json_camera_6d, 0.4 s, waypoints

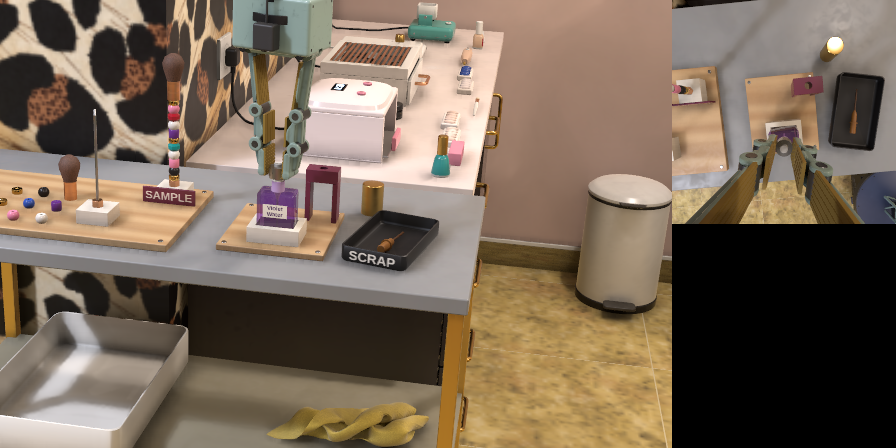R -83 -94 1623, -5 93 35, 92 18 -36, 25. Camera 1424, 4 -93 -35
{"arm": {"position": [-0.083, -0.094, 1.623], "rotation": [0.398, -0.306, 0.865, 0.916, 0.181, -0.357], "gripper": 0.025}}

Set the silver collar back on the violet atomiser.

{"arm": {"position": [-0.083, -0.090, 1.625], "rotation": [0.094, -0.351, 0.932, 0.994, 0.081, -0.070], "gripper": 0.001}}
